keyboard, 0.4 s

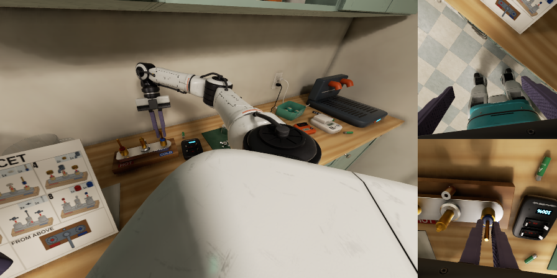R -218 387 505, 8 96 -28, 96 0 28, 17. L -231 174 -38, 0 100 0, 32 0 95, 128. Base. Head -71 39. Camera 498, 0 63 77, 100 0 0

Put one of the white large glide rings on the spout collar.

R> r24
